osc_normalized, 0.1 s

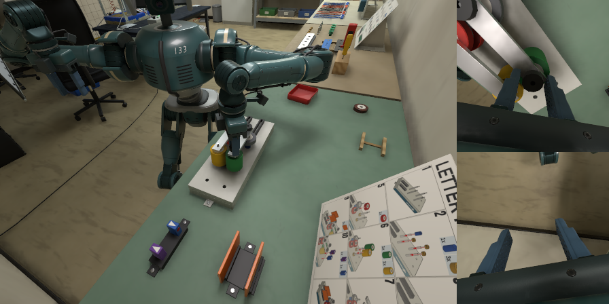R 289 -265 242, 0 1 -100, -1 100 1, 62. L 409 263 134, 1 0 -100, 95 30 1, 34. Base. Camera 844 310 542, -71 -10 -70, -10 99 -5

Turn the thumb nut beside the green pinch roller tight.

[0.000, 0.000, 0.000, 0.000, 0.000, 0.000, -0.12, 0.000, 0.000, 0.000, -0.001, 0.000, 0.005, 0.63, 0.000, 0.000, 0.000]
